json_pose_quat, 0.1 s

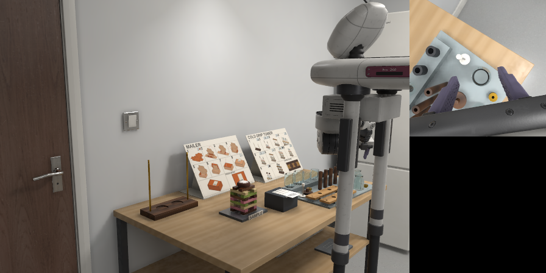R 439 -737 944, 29 -30 -91, -72 -70 0, 68. Base. Camera -399 1339 1419, 69 -70 -17, -71 -70 -1
{"arm": {"position": [0.439, -0.737, 0.944], "rotation": [0.083, 0.900, -0.381, 0.196], "gripper": 0.068}, "base": [0.000, 0.000, 0.000]}

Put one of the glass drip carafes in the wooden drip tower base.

{"arm": {"position": [0.439, -0.737, 0.937], "rotation": [0.084, 0.900, -0.381, 0.196]}}
